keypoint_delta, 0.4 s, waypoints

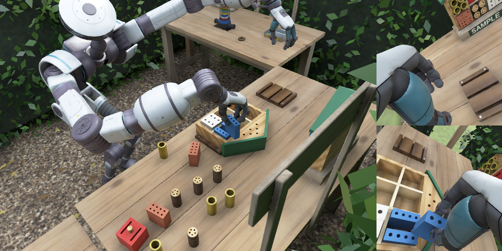R 120 765 846, 1 100 -1, 90 0 43, 18, tips 21 38 153, 30 76 155, 6 77 155. L 409 696 1321, 0 100 0, -68 0 73, 51, tips 21 -23 153, 30 -94 155, 6 -93 154. Camera 940, -5 68 73, 100 7 0

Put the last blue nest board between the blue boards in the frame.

R480507548515499501481500501t503524492i499482494m500492497 L500500500t500500500i500500500m500500500
